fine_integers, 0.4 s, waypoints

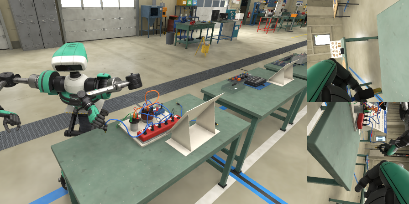R 466 -247 179, 66 40 -64, -42 90 13, 15, tips 15 26 124, 15 69 125, 6 43 74, -10 40 66, -21 39 59. L 467 319 246, -8 75 -66, -99 -12 -1, 3, tips 16 -34 124, 16 -59 125, 7 -45 63, -10 -43 56, -22 -41 51. Base. Camera 1359 620 917, -88 -3 -48, -6 100 4
46593,-24702,17906,-4351,22455,3744,1517,1486,2592,12396,1476,6880,12549,643,4338,7402,-981,3989,6579,-2142,3914,5928,46718,31887,24639,-18356,16183,8205,252,1553,-3442,12413,1575,-5870,12495,667,-4520,6260,-1048,-4309,5575,-2187,-4141,5101,0,0,0

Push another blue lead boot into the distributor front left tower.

46602,-24690,17908,-4351,22453,3742,1529,1498,2573,12398,1450,6900,12502,635,4407,7364,-986,3987,6545,-2080,3939,5884,45993,30726,24949,-18370,16175,8280,0,1602,-4340,12163,1725,-5074,12246,663,-4528,6262,-1071,-4336,5533,-2103,-4052,5177,24,-13,0
